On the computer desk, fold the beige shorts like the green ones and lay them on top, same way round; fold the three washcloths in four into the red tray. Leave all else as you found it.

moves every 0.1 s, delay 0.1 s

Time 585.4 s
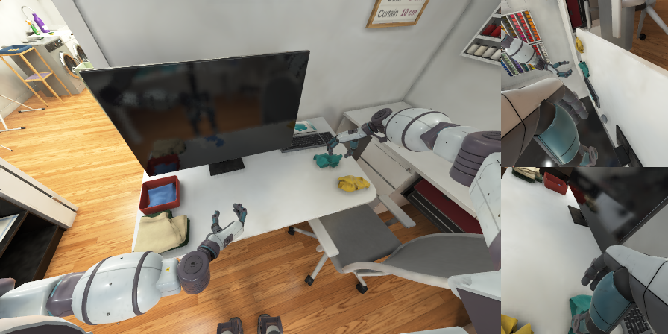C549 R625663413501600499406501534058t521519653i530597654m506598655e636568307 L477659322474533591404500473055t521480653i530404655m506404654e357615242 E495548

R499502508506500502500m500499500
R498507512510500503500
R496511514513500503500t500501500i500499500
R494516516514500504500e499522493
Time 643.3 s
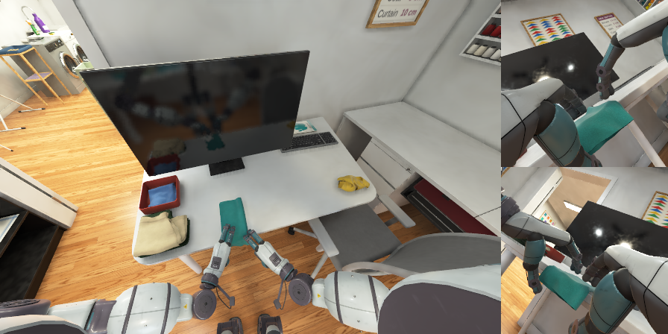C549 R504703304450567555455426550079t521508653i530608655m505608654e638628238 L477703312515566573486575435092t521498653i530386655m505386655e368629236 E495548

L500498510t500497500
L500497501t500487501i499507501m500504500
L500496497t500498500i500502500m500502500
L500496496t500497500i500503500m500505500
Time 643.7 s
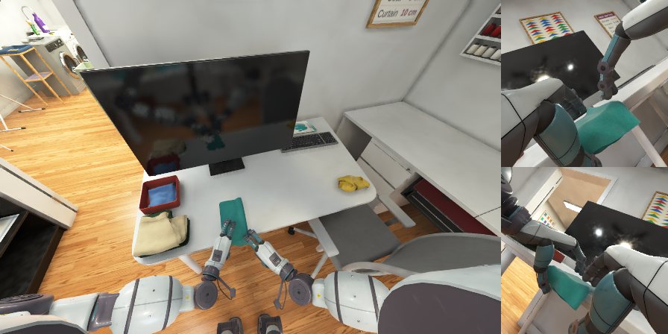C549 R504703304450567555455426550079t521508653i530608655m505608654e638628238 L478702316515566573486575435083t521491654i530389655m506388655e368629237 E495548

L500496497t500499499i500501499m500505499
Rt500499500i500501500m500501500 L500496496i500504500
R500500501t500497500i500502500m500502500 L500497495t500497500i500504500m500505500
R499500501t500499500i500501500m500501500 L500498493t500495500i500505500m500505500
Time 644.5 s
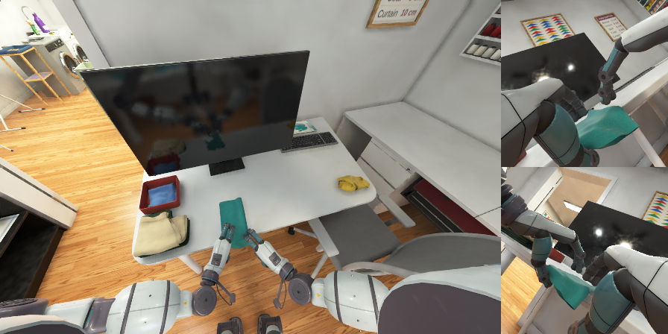C549 R503703305450567555455426550085t521505653i530611655m505611654e638629238 L478700311515566573486575435066t521485653i530398655m506399654e367628236 E495548

R499500501t500496500i500504500m500504500 L500499493t500496500i500505500m500505500
R499500501t500499500i500501500m500501500 L500498494t500495500i500505500m500505500
R498500501t500496500i500504500m501504500 L499497494i500505500m500505500
Rt500499500i500501500m501501500 L499497494t500495500i500506500m500505500
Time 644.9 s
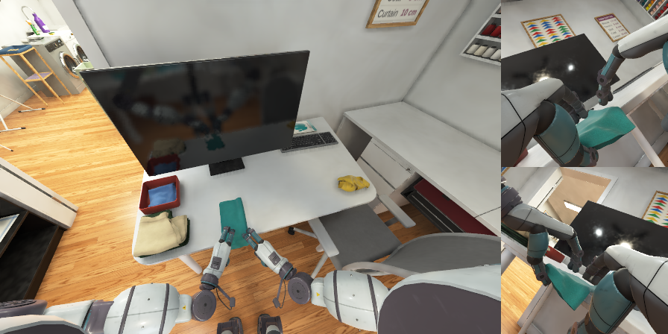C549 R503703305450567555455426550091t521502653i530614655m505614654e638629238 L478700309515566573486575435055t521480653i530404655m506405654e366628234 E495548

R499500501t500496500i500504500m500504500 L499497494i500506500m500505500
R498500502t500495500i500505500m500505500 L499497494t500495500i500506500m500505500
R494500506 L499497494t500493500i500506500m500505500
R488500511 L499497495t500495500i500506500m500505500
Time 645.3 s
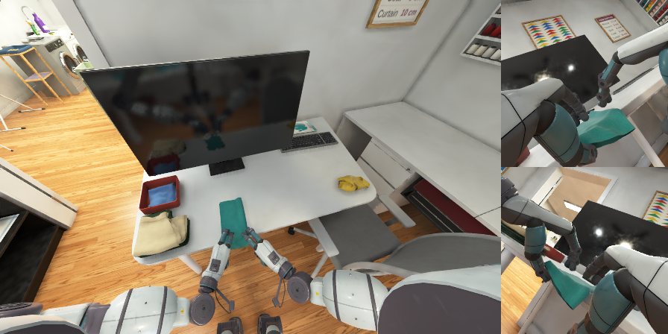C549 R502703306450567555455426550101t521497653i530619655m506619654e637630239 L477698306515566573486575435043t521475653i530412655m506411654e365627233 E495548

R483499516 L499497495t500496500i500506500m500505500
R481500519 L499497495t500495500i500506500m500505500
R480500520 L499498495i500506500m500505500
R480500520 L498498495t500495500i500506500m500505500
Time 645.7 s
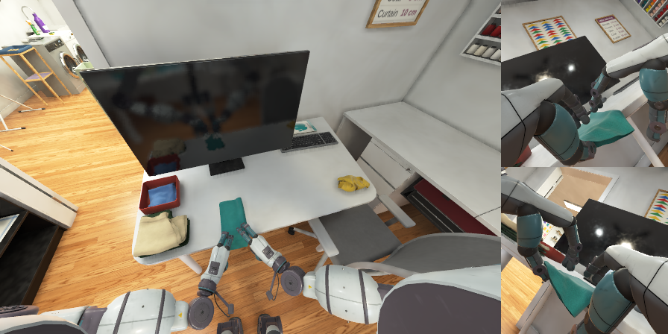C549 R495703313450567555455426550104t521496653i530620655m506620654e631634242 L477697304515566573486575435031t522469653i530419655m506418654e364627232 E495548

R482499517 L499500496t500496500i500505500m500505500
R486499514t501503500i500499500m500498500 L499501497t500494500i500505500m500505500
R492498507t501502500i499500500m500499500 L500502498t500492500i500504500m500505500
R498497502t501510501i499495501m500497500 L499503498t500495500m500505500
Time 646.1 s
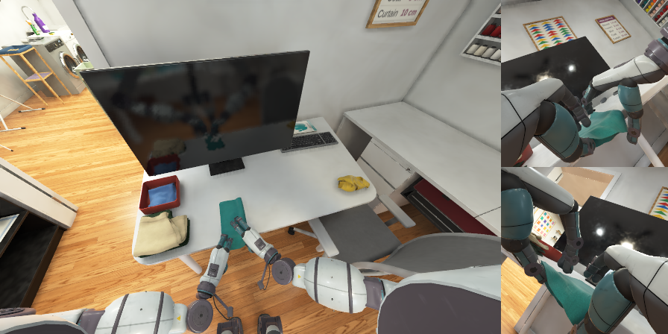C549 R488703319450567555455426550102t521497653i530620655m506619654e626638244 L477697302515566573486575435019t522464653i530425655m506424654e364626231 E495548

R501497498t500501500i500499500m500499500 L500502498t500495500
Rt500503500m500499500 Lt500496499i500505499m500501500
Rt499497499i500500499m500499500 Lt501488496i500510497m500503498
Rt500498500 Lt499498500i500499500m500501500
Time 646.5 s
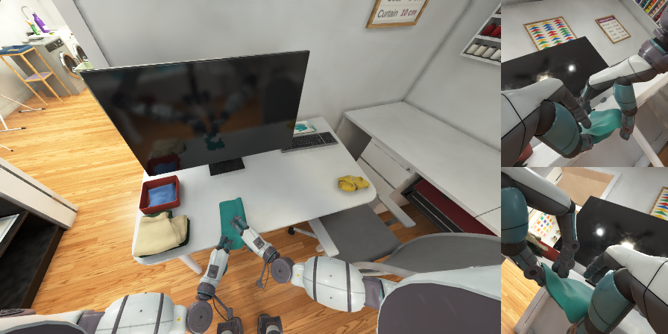C549 R488702319450567555455426550097t522501653i530618655m506618654e626637244 L476698302515566574486575435008t522457653i530429654m506427654e364627231 E495548

Lt499501501i500496501m500500501
Rt500499500 Lt499501500i500499500m500499500
Lt501494498i500507498m500502499
Lt500501500i500499500m500499500
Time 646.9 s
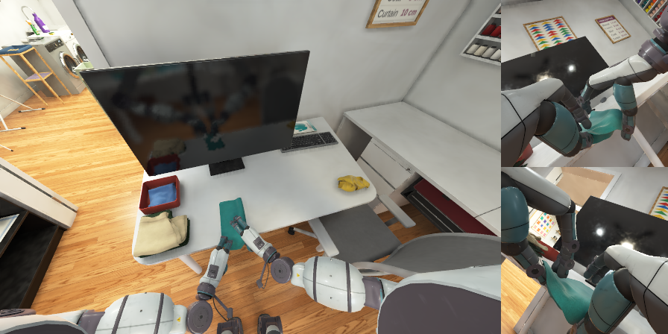C549 R488702319450567555455426550098t521499653i530617654m506617654e626637244 L476698302515566573486575435006t521455652i530430654m506428654e364627231 E495548

Rt500502500i500498500m500498500 Lt500502501i500498501m500500501
R501499500t500503500m500499500 L500501500t500500501i500501501m500503501
R501497499t500511501i500493501m500496500 L500502499t500498501m500504500
R502495498t500503500i500497500m500498500 L500502498t500496501i500505500m500505500
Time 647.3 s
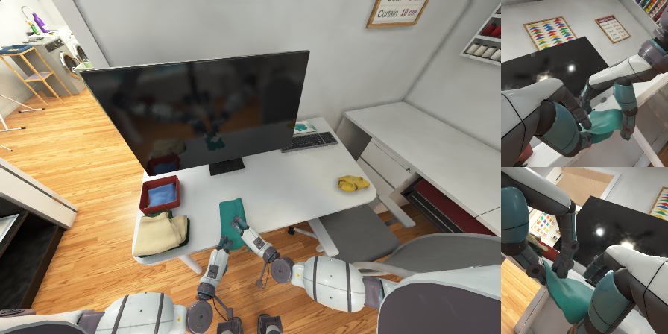C549 R489701319450567555455426550094t522501653i530616654m506616654e627637244 L477698302515566573486575435004t522455653i530431655m506430655e364627231 E495548

R502495497t500504500i500495500m500495500 Lt500496500i500505500m500505500
R502496497t500502500i500497500m500495500 Lt500494500i500506500m500505500
R502497496t500504500i500495500m500495500 Lt500493499i500507499m500506499
R502498495t500504500i500495500m500495500 Lt500492498m500503499
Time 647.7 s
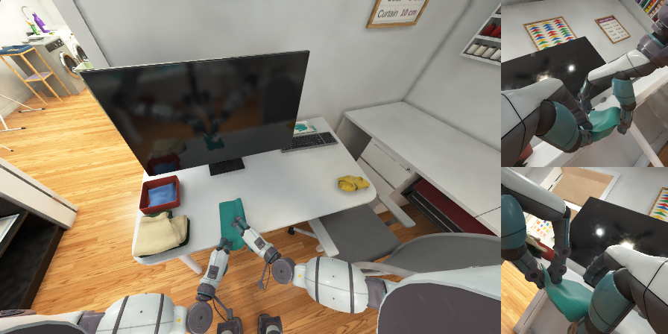C549 R489700318450567555455426550083t522507653i530610655m506611654e628636243 L476698301515566574486575435000t521454655i530434656m506434655e364627231 E495548

R503499494t500503500m500495500 Lt502477492i499516494m501509496
R503500494t500504500i500495500m500495500 Lt504464485i498524490m501513494
R503500494t500504500i500495500m500495500 Lt505459482i498526488m501514493
R502500494i500495500m500495500
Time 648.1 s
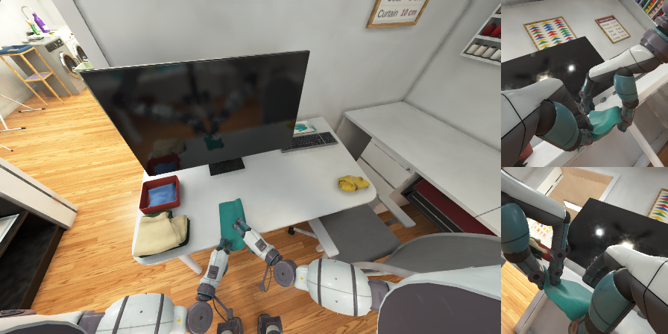C549 R491699315450567555455426550073t522511653i529604655m506605654e630636242 L477698301515566573486575435000t520454655i530439654m505437655e364627231 E495548

R502499494t500504500i500495500m500495500 Lm502513493
R503499494t500504500i500495500m500495500
R504498495t500505500i500495500m500495500
R504498496i500495500m500495500
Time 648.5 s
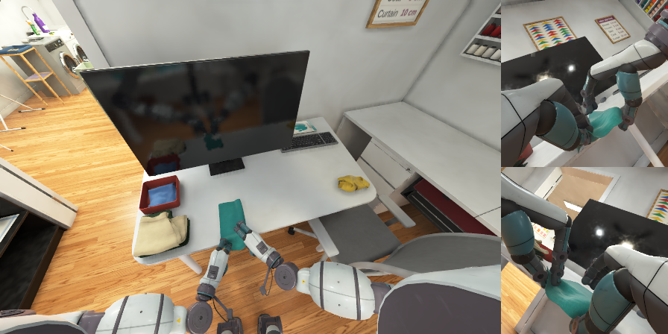C549 R492699313450567555455426550063t522515653i529598655m506599654e631635240 L476698301515566574486575435000t519452654i530439654m506437655e364627230 E495548

R503498496t500505500i500495500m500495500
R503498496i500495500m500495500
R503498496t500505500i500495500m500495500
R503498496t500504500i500495500m500495500
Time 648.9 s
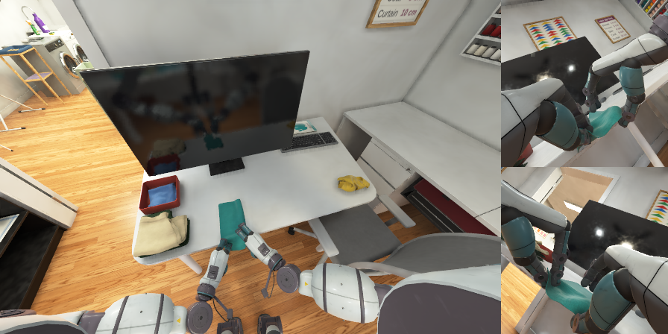C549 R493698311450567555455426550052t522520653i529592655m506593654e632634240 L476698301515566574486575435000t519452654i530439654m506436655e364627230 E495548

R503498496t500505500i501495500m500495500
R504498496t500507500i501495500m500495500
R504498496i500495500m500495500
R503498496t500505500i500495500m500495500
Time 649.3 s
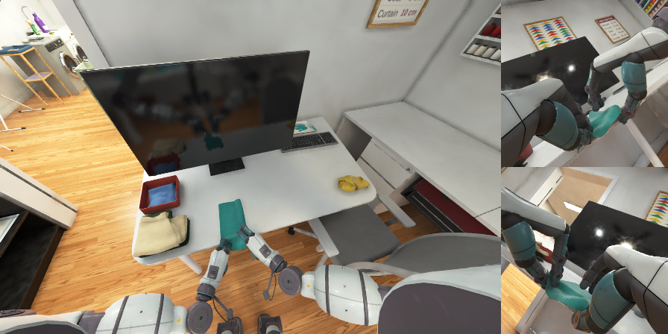C549 R495697310450567555455426550039t522526653i530586655m506586654e634632239 L476698301515566574486575435000t519452654i530439654m506436655e364627230 E495548

R503498497t500505500i500495500m500495500
R503498497t500505500i500495500m500495500
R503498497t499506500i500495500m500495500
R502499497t499505500i500495500m500495500
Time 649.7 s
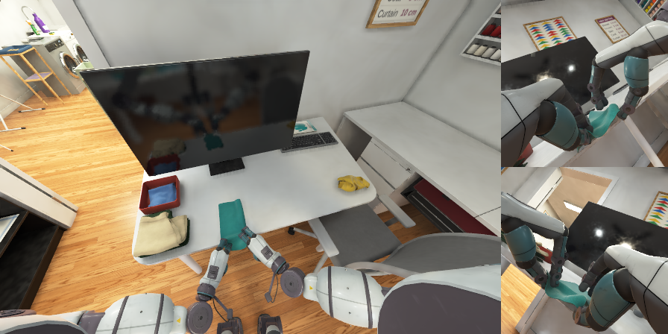C549 R496696308450567555455426550027t522532654i530580655m506580654e635631238 L476698301515566574486575435000t519452654i530439654m506436655e364627230 E495548

R502501498t500506500i500495500m499495500
R502502498t500505500i500495500m499495500
R502503498t500506500i500495500m500495500
R502503498t500506500i500494500m500495500
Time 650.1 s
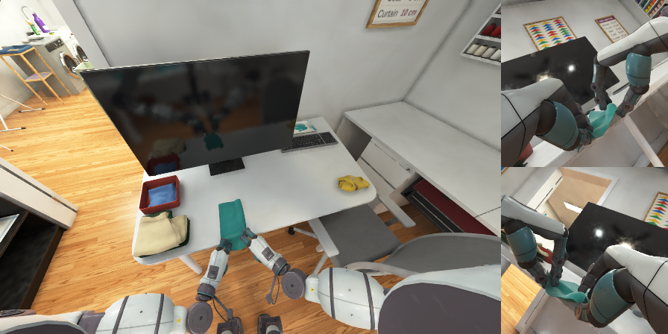C549 R497697307450567555455426550015t522538654i530574655m505574655e636631238 L476698301515566574486575435000t519452654i530439654m506436655e364627230 E495548

R501503498t500506500i500494500m500495500
R501502499t500506500i500494500m500495500
Rt500506500i500493500m500495500
Rt500506500i500493499m500495500
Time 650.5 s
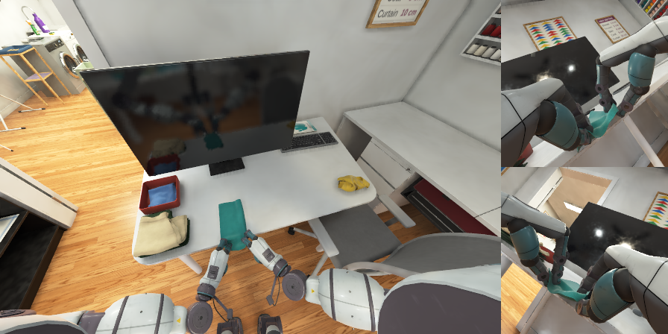C549 R497698307450567555455426550003t522545654i530567655m506568655e636631237 L476698301515566574486575435000t519452654i530439654m506436655e364627230 E495548

Rt500507500m500494500
Rm500494500
Rt501518494i499486495m501495497
Rt503531487i498478491m501491495
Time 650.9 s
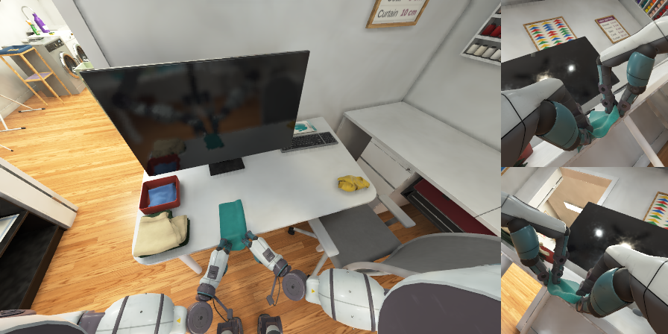C549 R497698307450567555455426550000t521546655i530566656m505563655e636631237 L476698301515566574486575435000t519452654i530439654m506436655e364627230 E495548

Rt505541481i498471487m501488493
hold
Rt506537483i495472487m501493496
hold
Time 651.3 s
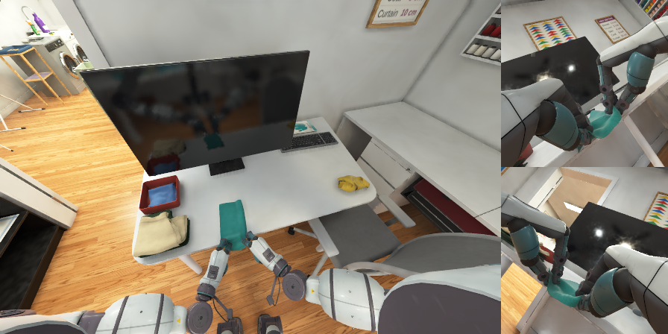C549 R497698307450567555455426550000t519550653i530566656m505557652e636631237 L476698301515566574486575435000t519452654i530439654m506436655e364627230 E495548

hold
hold
R499494504498500499500e502497505 L498494504498500499500
R497487508496500499500e504496506 L497486509496500499500
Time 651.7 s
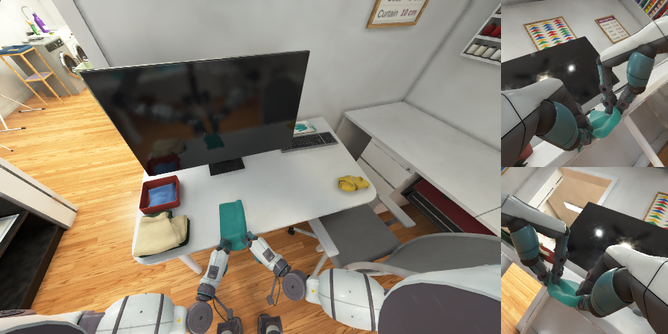C549 R497698307450567555455426550000t519550654i531566656m506558652e636631238 L476698301515566573486575435000t519452654i530439654m506437655e364626231 E495548

R496480514494500498500 L495478515494500498500
R495477516492500498500 L494475518492500498500e484480510
R494471520492500498500 L492470521491500497500t507460482e483476511
R493470520491500498500 L492469522491500497500e483475511
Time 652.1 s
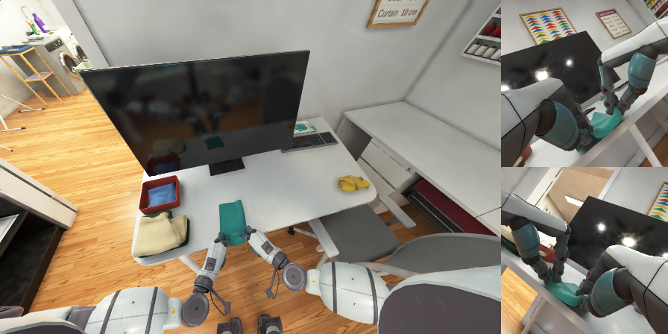C549 R495689312452573549453432557000t519550654i531566656m506558652e638628242 L474689307516572567488569429000t519452654i530439654m506436655e358619234 E495548

R493470521491499497500 L492469522491500497500e484475510
R493470522491499497500 L492469523491500498500e485476511
R493470524491500498500 L492468524492500498500e486476511
R492471523492500498500 L492469524493500498500e487476511
